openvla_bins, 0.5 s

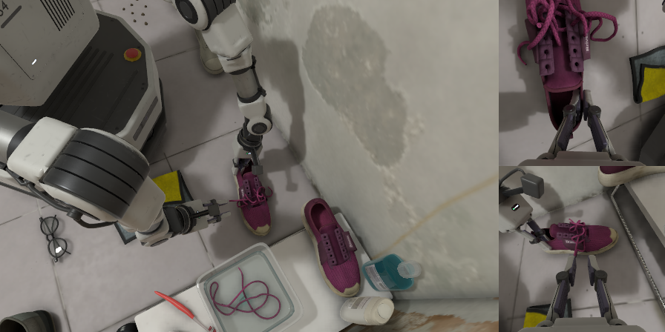R -74 117 847, 61 -7 79, 30 94 -15, 20. L -35 11 963, -27 61 75, -93 3 -36, 4. Camera 947, 5 -40 -91

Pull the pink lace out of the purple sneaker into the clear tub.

162 113 139 128 128 128 54 128 128 128 128 128 128 1
